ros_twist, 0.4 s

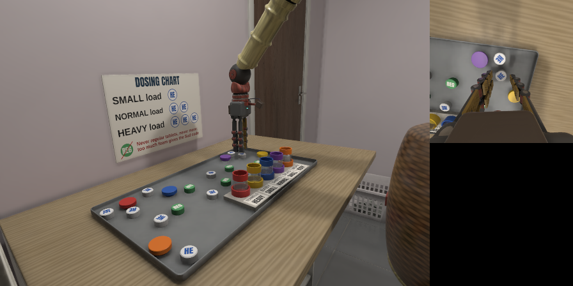R 701 -15 55, 0 0 -100, 26 -97 0, 43. Camera 108 681 316, 71 -66 -26, -69 -72 -5

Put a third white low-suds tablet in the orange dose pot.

twist: {linear: {x: -0.003, y: 0.000, z: -0.049}, angular: {x: 0.00, y: 0.01, z: 0.00}}
gripper: {position: 0.027}
